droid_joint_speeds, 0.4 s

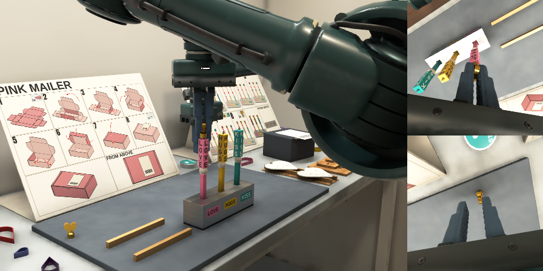R joints 95 12 -116 35 -67 80 29, 642 -189 77, 0 0 -100, -15 -99 0, 21. L joints 115 25 -102 100 112 -86 31, 423 64 206, -1 0 -100, 66 76 -1, 6. Torso joints 338. Base. Camera -101 686 370, 63 -75 -22, -76 -65 1

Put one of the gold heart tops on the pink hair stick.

[0.00, 0.00, 0.00, 0.00, 0.00, 0.00, 0.00, 0.81, -0.14, 0.02, 0.18, -0.01, -0.11, -0.14, -1.71, 1.00, -0.002, 0.000, 0.000, 0.000]
